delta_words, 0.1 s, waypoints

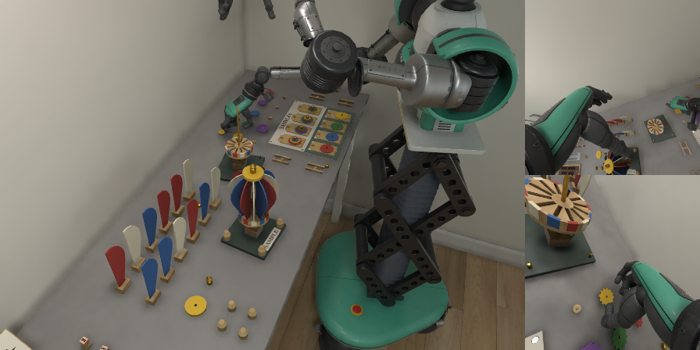R -84 940 1260, 2 100 -1, -92 1 -39, 26, tips 16 18 106, 16 76 108, 6 44 74, -10 40 66, -21 39 60. L -34 433 1072, 0 100 0, 99 0 -11, 96, tips 15 12 123, 21 -106 124, 4 -106 125, -13 -107 122, -28 -104 102. Base. Camera 975, 0 68 74, 100 0 0

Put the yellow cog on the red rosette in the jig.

R left 1 down 7 tipaway 0 close 1t500499500i500500500m500500500r500500500l501500500 L right 2 up 1 away 1 tipaway 0 B500500500
